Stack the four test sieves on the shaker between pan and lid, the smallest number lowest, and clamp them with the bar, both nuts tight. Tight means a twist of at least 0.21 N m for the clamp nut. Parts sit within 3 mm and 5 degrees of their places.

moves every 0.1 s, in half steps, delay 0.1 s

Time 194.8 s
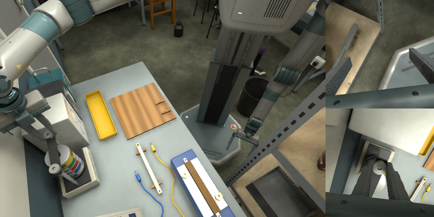C555 R402644324500600501582500557027e430574404 L622806370477588459412499547128e648664416

R504498502500648500500
R504498502500624500500
R502498502500596500500
R502498502500568500500
R502496502500548500500
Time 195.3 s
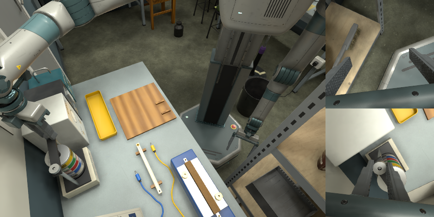C555 R402644324500600501596500471027e430575404 L622806370477588459412499547128e648664416

R502496502500534500500
R502496502500522500500
R502496502500514500500
hold
hold
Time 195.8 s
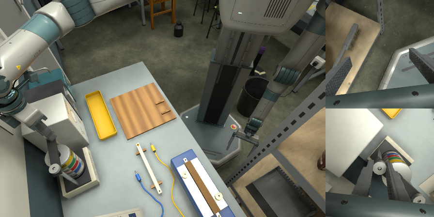C555 R402644324501600501587500451027e430576404 L622806370477588459412499547128e648664416

hold
R502496502500504500519
hold
hold
hold
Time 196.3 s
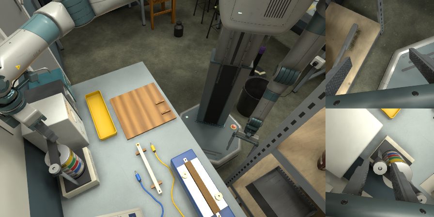C555 R402644324501600501586500449046e430576404 L622806370477588459412499547128e648664416

hold
R504484502
R504462502
R510436510
R524414522
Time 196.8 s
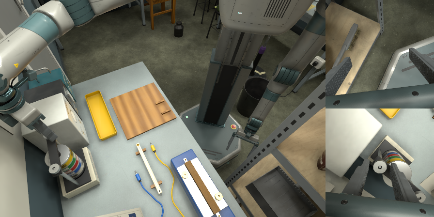C555 R402641324501600501586500448046e430575404 L622806370477588459412499547128e648664416

R548412546
R571420569
R589440587
R597456595
R589470587
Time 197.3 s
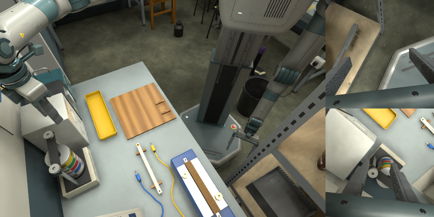C555 R413627334500600500586500448046e426570415 L622806370477588459412499547128e648664416

R573480569
R550488546
hold
R514496512
hold
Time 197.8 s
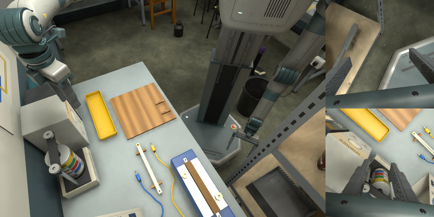C555 R424624344500600501586500448046e424568428 L622806370477588459412499547128e648664416

hold
hold
hold
hold
hold
